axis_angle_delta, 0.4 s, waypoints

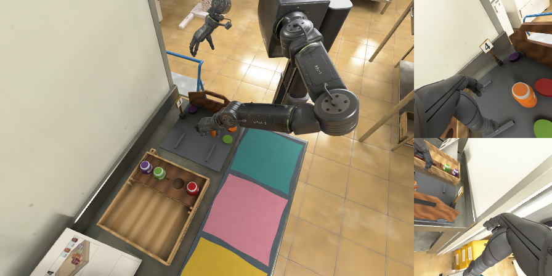R 378 -29 222, 0 0 -100, 92 39 0, 81, tips 13 -10 103, 18 89 104, 3 90 105, -11 90 102, -24 88 86. L 376 356 119, -1 0 -100, -92 39 1, 59, tips 12 -3 104, 20 -75 106, 6 -75 105, -8 -33 55, -18 -33 50. Base. Camera 381 839 857, 0 -53 -85, -100 5 -3

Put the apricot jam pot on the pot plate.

right position: 0.0 0.0 0.0
left position: -2.4 -6.5 -2.2; rotation: 0.02 -0.04 -1.00 9.4; gripper: 5.9; thumb: 0.0 0.0 0.0; index: 0.0 0.0 0.0; middle: 0.0 0.0 0.0; little: 0.0 0.0 0.0
base: 0.0 0.0 0.0
